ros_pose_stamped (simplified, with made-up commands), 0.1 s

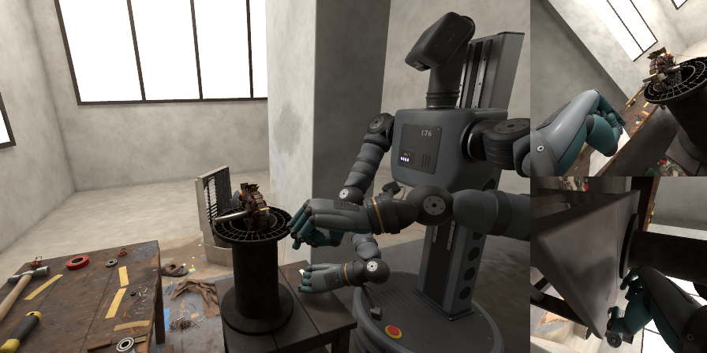R 401 -67 389, 1 -83 -56, 100 1 0, 21, tips 17 22 106, 17 72 108, 6 43 74, -10 40 66, -22 39 59. L 551 154 682, 48 -31 -82, -69 44 -57, 0, tips 21 -44 80, 18 -47 124, 6 -44 75, -10 -40 66, -22 -39 60. Camera 732 533 935, -29 -92 -28, -95 31 -3
right_pose: {position: {x: 0.4006, y: -0.0666, z: 0.3894}, orientation: {x: 0.620, y: 0.628, z: -0.331, w: 0.334}}
right_gripper: {position: 0.0211}
right_thumb: {thumb_x: 0.0167, thumb_y: 0.0217, thumb_z: 0.1062}
right_index: {index_x: 0.0167, index_y: 0.0722, index_z: 0.1079}
right_middle: {middle_x: 0.0065, middle_y: 0.0433, middle_z: 0.0745}
right_ring: {ring_x: -0.0099, ring_y: 0.0401, ring_z: 0.0657}
right_little: {little_x: -0.0217, little_y: 0.0391, little_z: 0.0594}
left_pose: {position: {x: 0.5510, y: 0.1543, z: 0.6816}, orientation: {x: -0.460, y: 0.835, z: -0.263, w: 0.145}}
left_gripper: {position: 0.0000}
left_thumb: {thumb_x: 0.0209, thumb_y: -0.0438, thumb_z: 0.0804}
left_index: {index_x: 0.0177, index_y: -0.0473, index_z: 0.1244}
left_middle: {middle_x: 0.0060, middle_y: -0.0438, middle_z: 0.0747}
left_ring: {ring_x: -0.0097, ring_y: -0.0404, ring_z: 0.0661}
left_little: {little_x: -0.0224, little_y: -0.0386, little_z: 0.0596}

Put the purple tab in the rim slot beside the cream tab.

right_pose: {position: {x: 0.4004, y: -0.0654, z: 0.3793}, orientation: {x: 0.619, y: 0.631, z: -0.327, w: 0.335}}
right_gripper: {position: 0.0213}
right_thumb: {thumb_x: 0.0170, thumb_y: 0.0217, thumb_z: 0.1070}
right_index: {index_x: 0.0167, index_y: 0.0723, index_z: 0.1079}
right_middle: {middle_x: 0.0065, middle_y: 0.0433, middle_z: 0.0746}
right_ring: {ring_x: -0.0099, ring_y: 0.0401, ring_z: 0.0654}
right_little: {little_x: -0.0214, little_y: 0.0391, little_z: 0.0586}
left_pose: {position: {x: 0.5508, y: 0.1542, z: 0.6817}, orientation: {x: -0.460, y: 0.835, z: -0.264, w: 0.145}}
left_thumb: {thumb_x: 0.0215, thumb_y: -0.0443, thumb_z: 0.0803}
left_index: {index_x: 0.0173, index_y: -0.0472, index_z: 0.1242}
left_middle: {middle_x: 0.0061, middle_y: -0.0436, middle_z: 0.0755}
left_ring: {ring_x: -0.0098, ring_y: -0.0404, ring_z: 0.0660}
left_little: {little_x: -0.0224, little_y: -0.0386, little_z: 0.0595}
